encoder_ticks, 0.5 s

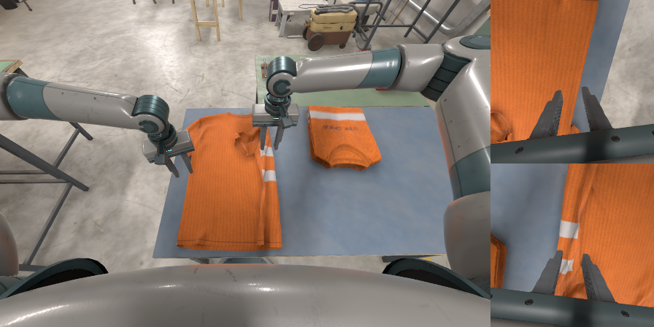R joints 90 28 -100 112 86 -81 83, 531 -84 983, 0 0 -100, -2 100 0, 37. L joints 92 47 -112 130 77 -73 105, 451 216 941, 0 -1 -100, -35 94 -1, 37. Torso joints 790. Base. Head 0 57. Camera 125 1 1501, 54 0 -84, 0 -100 0
3070,2368,913,3327,3024,1130,2998,37,3094,2585,773,3527,2925,1215,3242,37,790,0,0,2048,2048,2699

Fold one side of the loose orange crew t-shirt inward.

3038,2372,862,3374,2878,1169,3074,19,3095,2581,773,3528,2926,1212,3247,37,789,0,0,2048,2048,2699
